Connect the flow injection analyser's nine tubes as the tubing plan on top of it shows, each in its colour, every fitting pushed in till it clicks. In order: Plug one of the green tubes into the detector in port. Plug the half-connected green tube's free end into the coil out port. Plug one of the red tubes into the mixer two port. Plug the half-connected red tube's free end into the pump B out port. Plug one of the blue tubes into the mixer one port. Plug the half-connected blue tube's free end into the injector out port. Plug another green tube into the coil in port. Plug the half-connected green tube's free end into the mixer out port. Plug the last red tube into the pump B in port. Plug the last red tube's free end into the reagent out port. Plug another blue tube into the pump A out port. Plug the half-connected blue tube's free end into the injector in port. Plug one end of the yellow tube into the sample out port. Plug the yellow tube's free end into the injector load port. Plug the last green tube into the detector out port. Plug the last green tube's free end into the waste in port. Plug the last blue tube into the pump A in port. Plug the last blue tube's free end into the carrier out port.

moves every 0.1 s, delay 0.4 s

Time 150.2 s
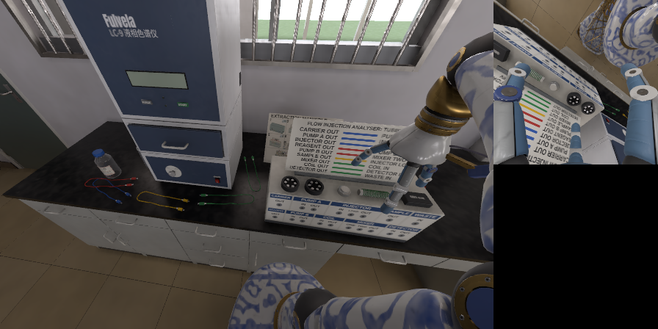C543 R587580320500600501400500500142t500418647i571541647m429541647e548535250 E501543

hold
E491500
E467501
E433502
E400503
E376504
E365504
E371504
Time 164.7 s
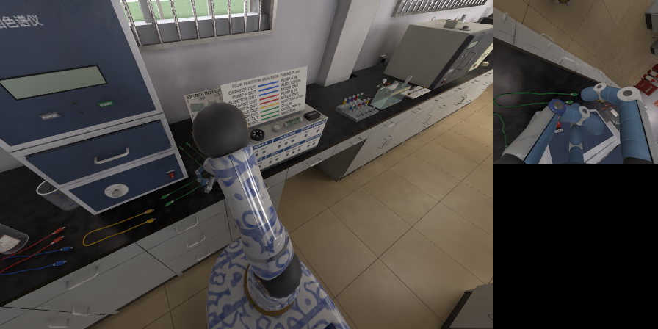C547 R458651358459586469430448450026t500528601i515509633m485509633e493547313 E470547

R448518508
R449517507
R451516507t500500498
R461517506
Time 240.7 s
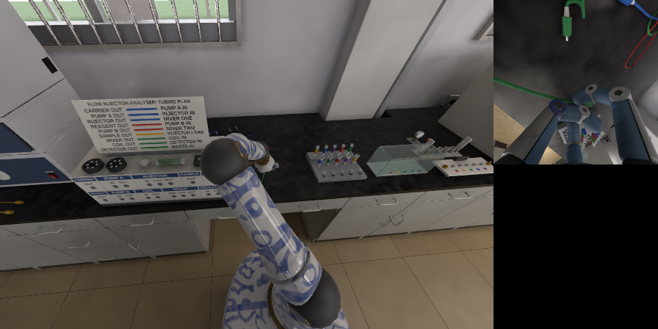C547 R527667399522588542539452579013t500528603i508500627m492500627e492565312 E495547

R476488465497488501500
R475491464497488500500
R474495463497490500500
R473497463497491500500
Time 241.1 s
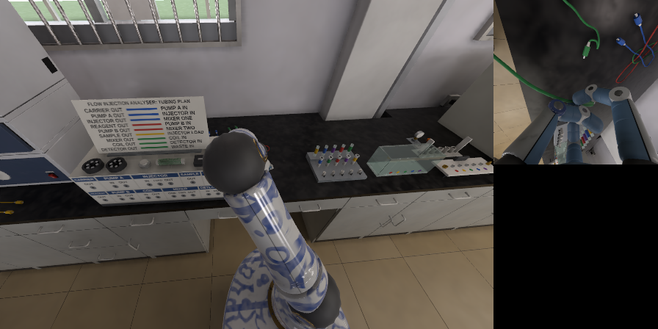C547 R519659386513590543525456586013t500528603i508500627m492500627e499551298 E495547

R474498463498491500500
R474499464498491500500
R471500466499492500500
R469500471499493500500
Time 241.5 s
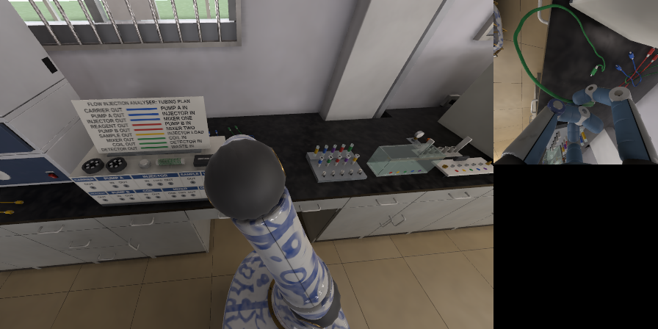C547 R507655369504591541509459591013t500528603i508500627m492500627e503544285 E495547

R466501478501494500500
R463502483502496501500
R459503489503498501500
R457504493504500501500
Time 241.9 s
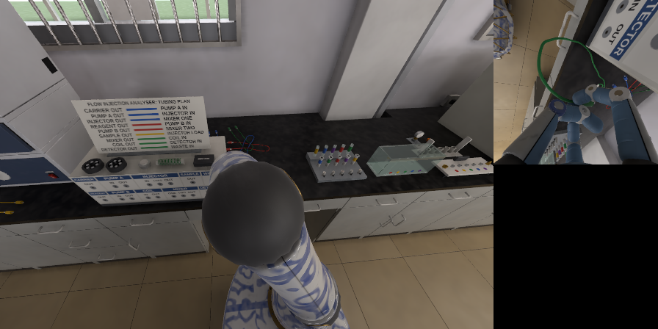C547 R496655355500592540498460592013t500528603i508500627m492500627e505541273 E495547

R455504496505501501500e466521478
R456504497505501501500e468523479
R462504498505500501500
R470503499504500501500
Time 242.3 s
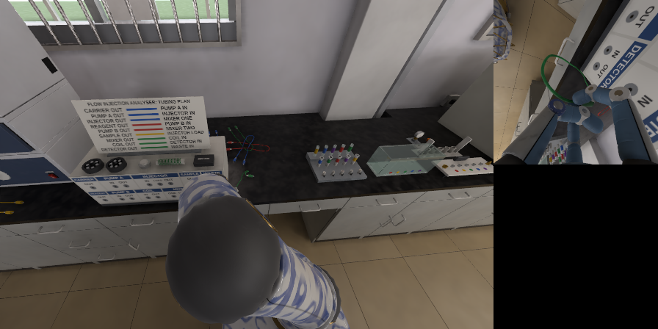C547 R478656347497590543493457590013t500528603i508500627m492500627e499543264 E495547

R483501499
hold
hold
hold
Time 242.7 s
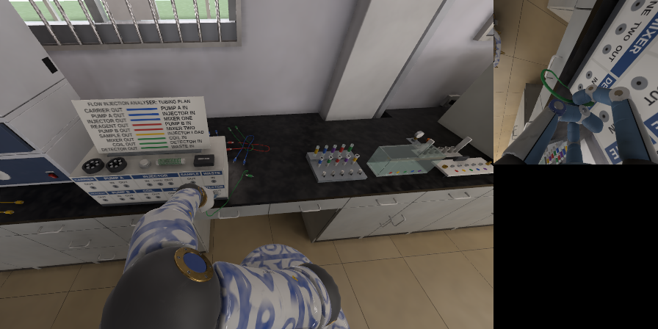C547 R461658346497587549494451587013t500528603i508500627m492500627e486553255 E495547

R500500500
hold
R500504503
R500513507499501500500
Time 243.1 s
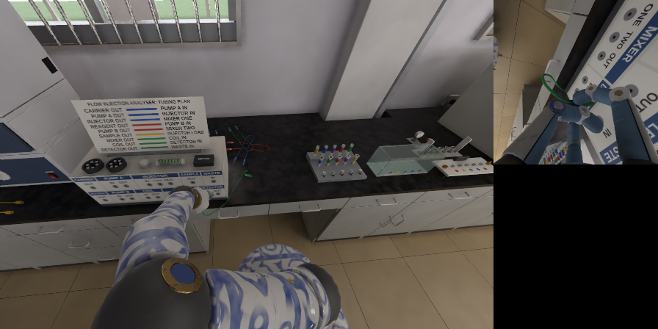C547 R458658346497587550495450586013t500528603i508500627m492500627e483555253 E495547

R501521510498501500500
R501526512498501500500
R501528512498501500500
R500527509
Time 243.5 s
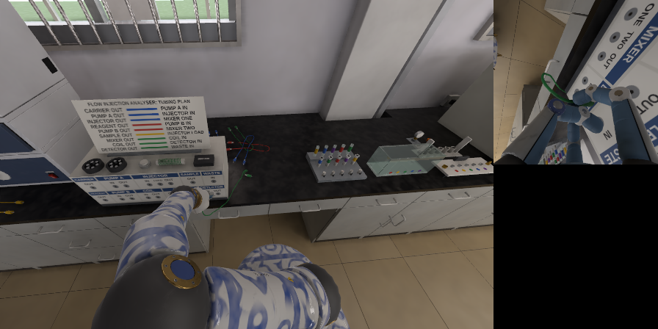C547 R458658346496587550495450586013t500528603i508500627m492500627e483555254 E495547

R500523506
R500518503
R501511502
hold
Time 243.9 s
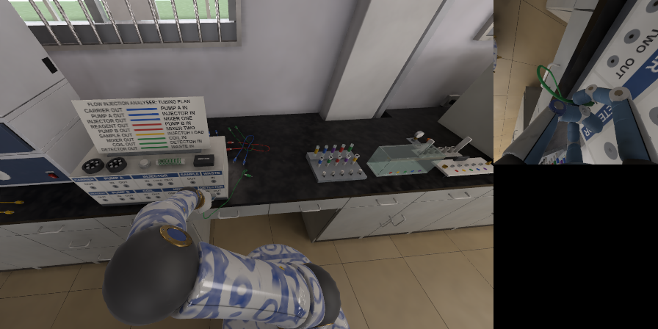C547 R458671351498588547496453588013t500528603i508500627m492500627e478560264 E495547

R500500500
R500500499499500500500
hold
hold
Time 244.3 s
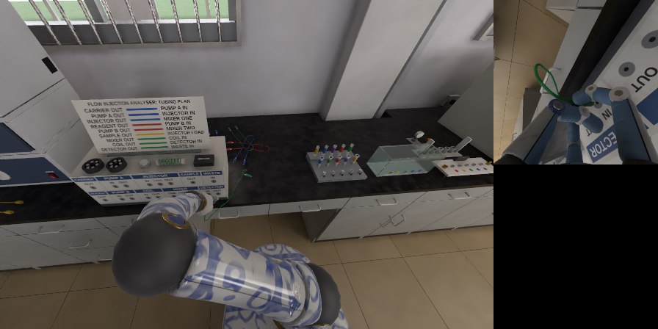C547 R458677353498588547496453588013t500528603i508500627m492500627e475563270 E495547

hold
hold
hold
hold
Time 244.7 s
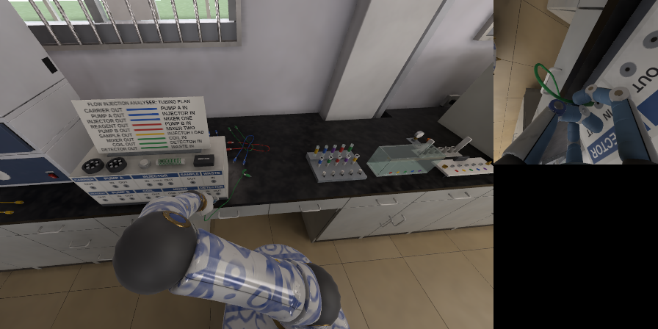C547 R458677353498588547496453588013t500528603i508500627m492500627e475563270 E495547

hold
R499499503
R499499506
R501500507
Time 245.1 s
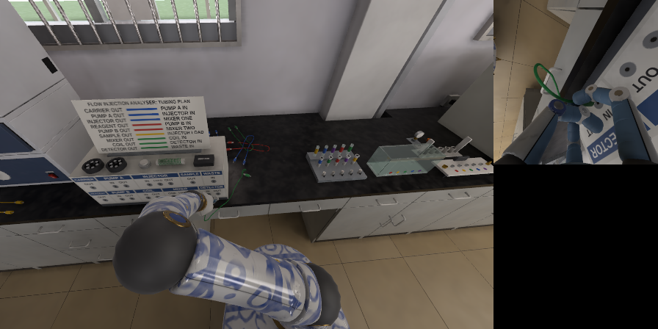C547 R458677353498588547496453588013t500528603i508500627m492500627e475563270 E495547

R502501507
R502501506
R501501506
R501501505
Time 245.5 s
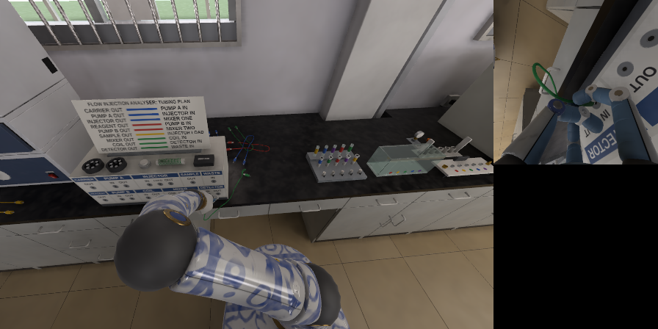C547 R458677354498588547496453588013t500528603i508500627m492500627e475563271 E495547

R501500506
R500499506
R499498505
R499499505
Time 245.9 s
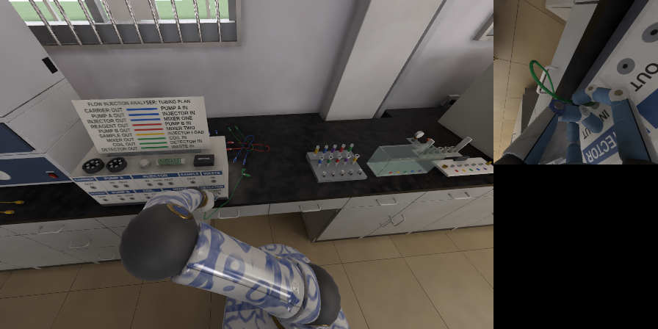C547 R458678357498588547496453588013t500528603i508499627m492499627e475563274 E495547

R499500506
hold
hold
hold
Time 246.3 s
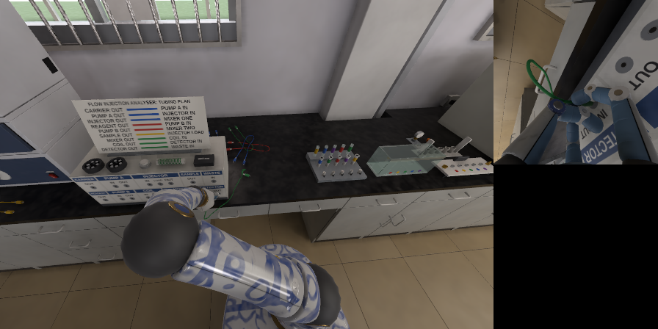C547 R458677357498588547496453588013t500528603i508498626m492498626e475563275 E495547

R501500508
R501500511
R501500513
R500500514
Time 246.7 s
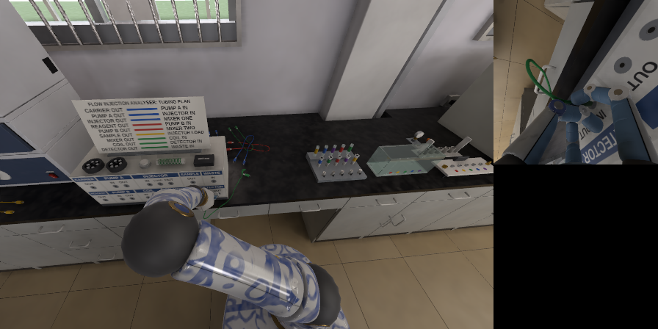C547 R458677358498588547496453588014t500528603i508497625m492497625e475564275 E495547

R500501512
R500500511
hold
hold
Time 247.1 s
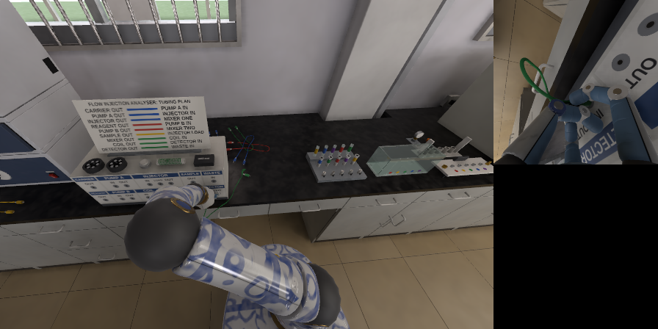C547 R458677360498588547496453588015t500528603i508495624m492495624e475564277 E495547

R500499504
R499499499
R499500496t500500498
R500500495
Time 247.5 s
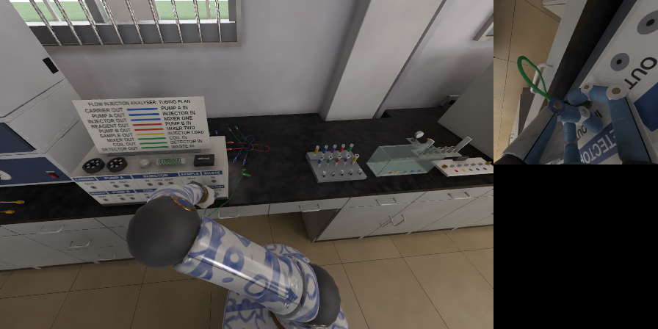C547 R458678361498588547496453588017t500528603i508493623m492493623e474564278 E495547

R500500497
hold
hold
Rt500500501i506503507m494503507
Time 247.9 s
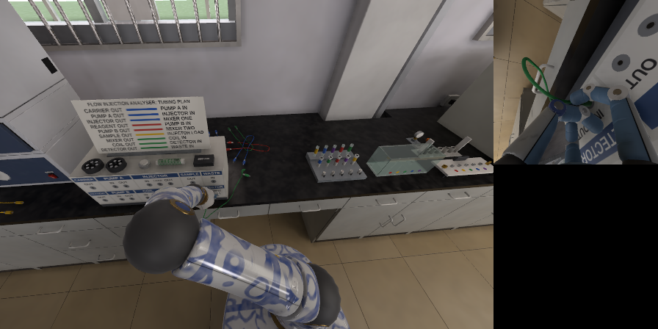C547 R458677359498588547496453588014t500528601i507497626m492497626e475564276 E495547

Rt500500502i514509510m486509510
Ri513512510m487513510
Ri512512508m489512508
Ri498503504m502502504
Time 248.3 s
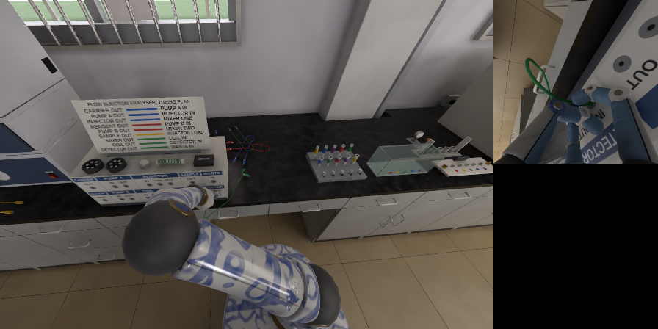C547 R458677358498588547496453588013t500528601i507499626m492499626e475563275 E495547

Rt500500498i493497502m508497502
Ri492495502m509495502
Ri495497503m505498503
Ri499500504m501500504
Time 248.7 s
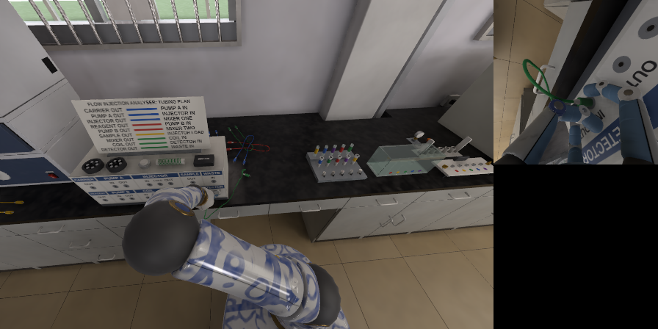C547 R458677358498588547496453588035t500528603i521511638m478512638e475564275 E495547

Rt500500501i502502504m498501504
Ri503502504m497502504
Rt500500501
R500499500t500500501
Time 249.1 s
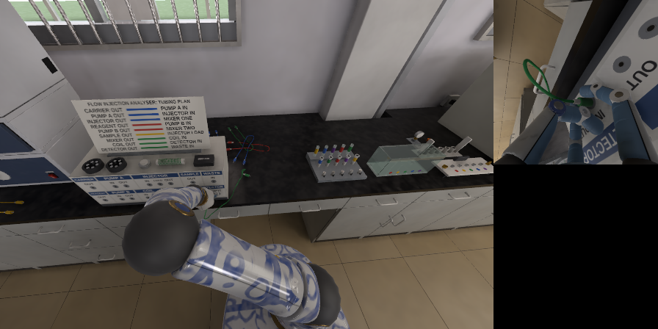C547 R458677358498588547496453588024t500528601i514507642m486508642e475564275 E495547

R500493498
R500486496
R501482494
R501481493
R500479491
R500479490
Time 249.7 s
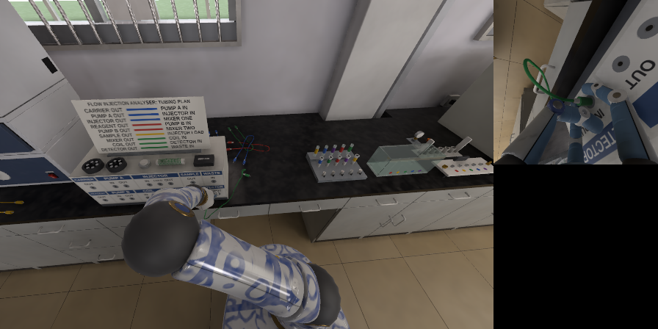C547 R458676358498588547496453588029t500529602i517510647m483510647e475563274 E495547

R500488494
R500496498
hold
hold
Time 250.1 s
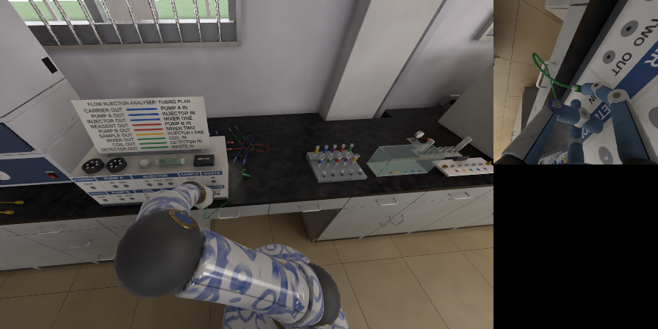C547 R458669355498588547496453588029t500529602i517510647m483510647e478559268 E495547

R502491496500501500500t500489512i501501492m499500492
R504484492500503501500t500463526i504502488m496502488e505496483
R512483491498510502500t500456525i503502489m497502489
R519487494496518503500t500465516i502501493m498502493
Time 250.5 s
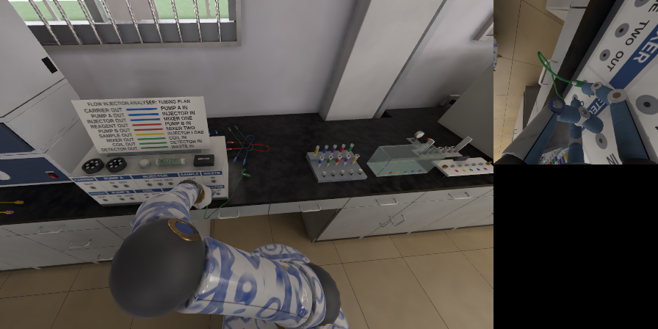C547 R458665353498588547496453588029t500529602i517510647m483510647e480557265 E495547

R525490496495523503500t500483505
R528491495495525503500t500493503
R529492495495526504500t500497502
R530492496494527504500t500498501
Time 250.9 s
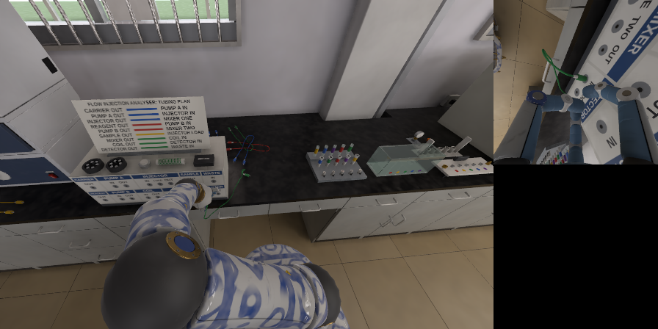C547 R461660351499589546503454589014t500497626i518510636m482510636e481556260 E495547

R530492496494526504500
R530491495494526504500
R530491495494526504500
R530492496494526503500
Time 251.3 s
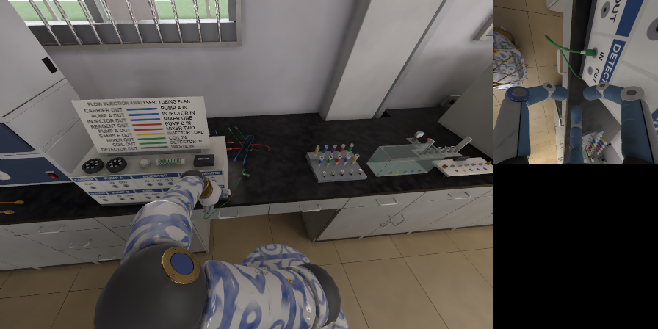C547 R472656348509592537536462585027t500479633i519511632m481511632e482556257 E495547

R530492496494526503500
R529492497494526504500
R527493502495526504500
R522496510495525504500e493506525
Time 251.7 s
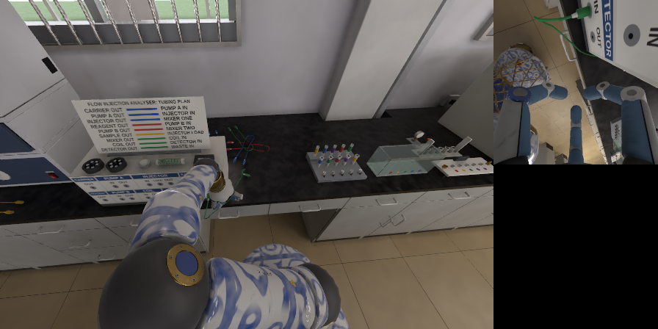C547 R485652346514596524569473568027t500478633i519511632m481511632e482555259 E495547

R516499522496526505500e491511536
R510502532497525506500e492513544
R505505543499524506500
R500508550500522505500
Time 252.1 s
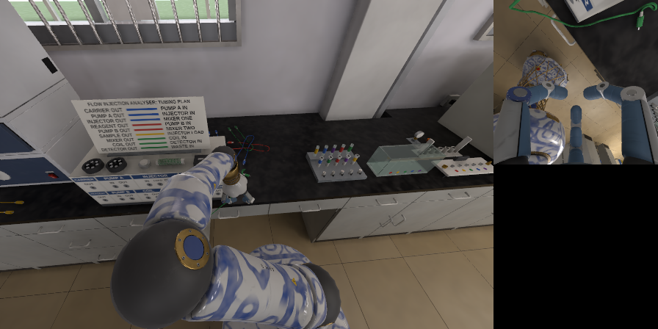C547 R496649345515598512589481543027t500478633i519511632m481511632e482555264 E495547

R498512553501520505500
R498515553501517505500
R497518552501514504500e505530548
R497521551502510503500e507532545
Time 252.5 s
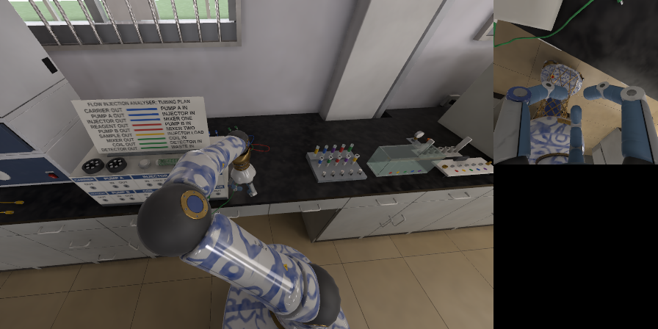C547 R502649355510599501599490507027t500478633i519511632m481511632e479561282 E495547

R496524551502506503500e510533542
R497525549502504503500
R497526544502503502500
R497523537502503501500
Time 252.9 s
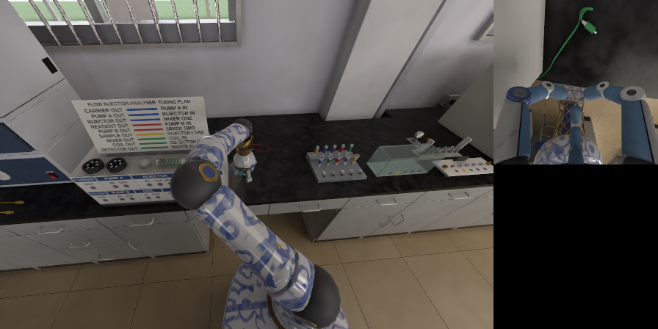C547 R501656380503600498597496477028t500478633i519511632m481511632e479573305 E495547

R497522524
R498522511502500501500
R499514504
hold
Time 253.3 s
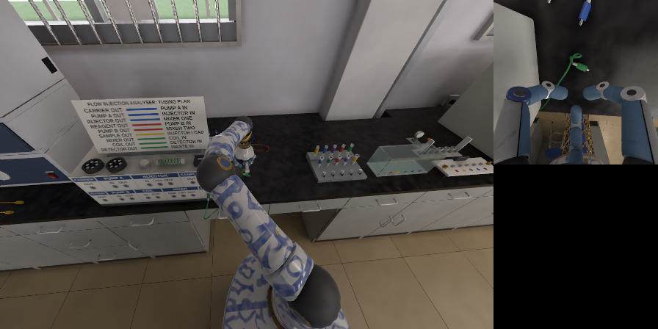C547 R500666400501600498595499469028t500478633i519511632m481511632e485587323 E495547

hold
hold
Rt500506503
Rt500512505
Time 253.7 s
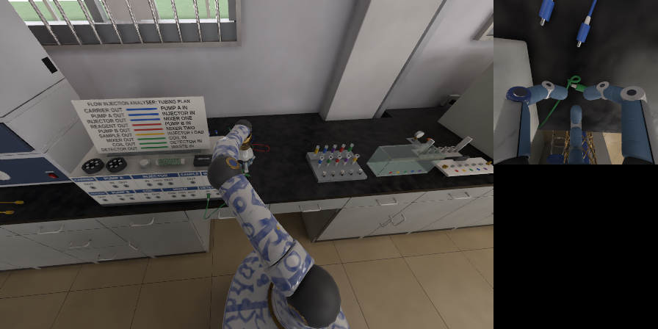C547 R499674407500600499594499467028t500478633i519511632m481511632e489594329 E495547

Rt500518497
Rt500524486
Rt500523485
Rt500521482
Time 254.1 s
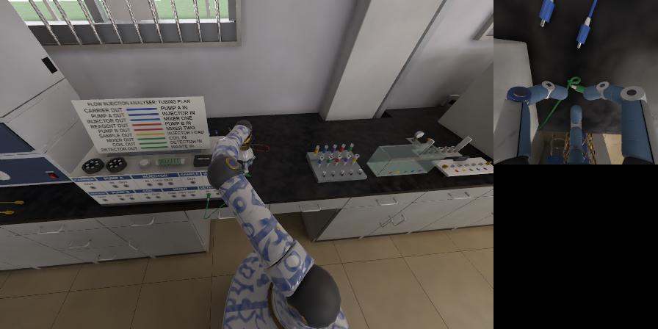C547 R499675407500600500595500467027t500479634i519511632m481511632e488594329 E495547

Rt500518481
Rt500515481
hold
hold
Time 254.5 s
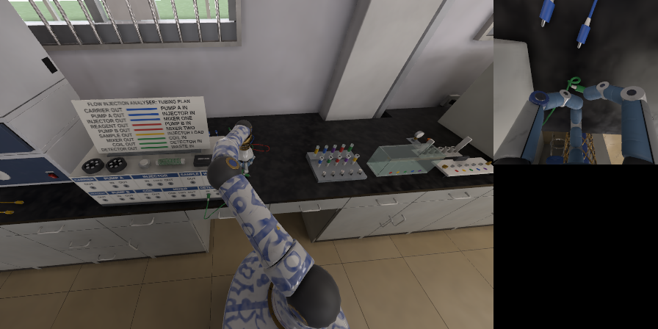C547 R499675407500600500595500467017t500506625i519511632m481511632e488594328 E495547

R501509497500498500500t500502499
R503519494500495500500
R504525493500495500500e494510499
R503525494500496500500t500500501
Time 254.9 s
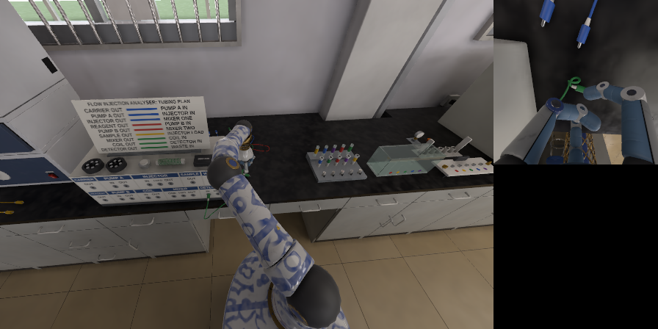C547 R499674407500600500595500467030t500525604i519511632m481511632e488594328 E495547

R502521497
R501516499
hold
R500502500
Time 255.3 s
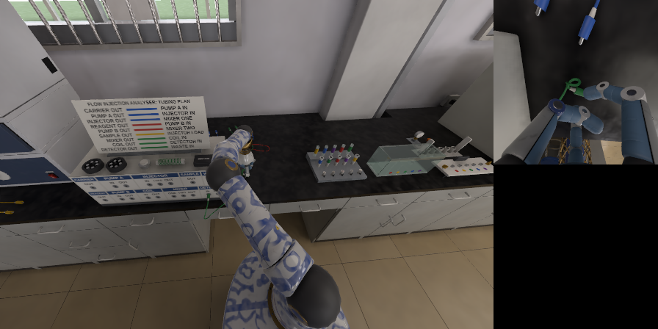C547 R500680405500600500596500472032t500528602i519511632m481511632e487596328 E495547

hold
hold
Ri492495502m508495502
Ri489494497m511493497
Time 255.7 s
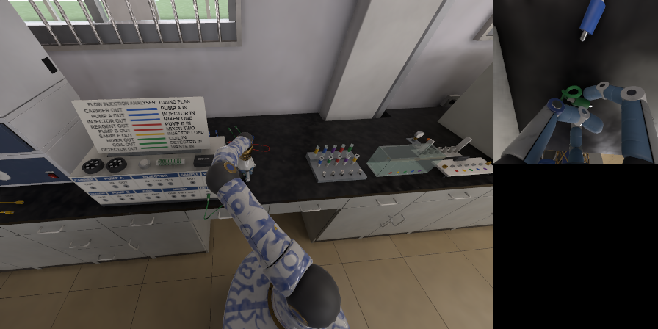C547 R500688404500600500597500474032t500528603i519511632m481511632e486599329 E495547

Ri486492489m514491489
Ri486493488m514492488
Ri485495488m514494488
Ri484499488m516497488
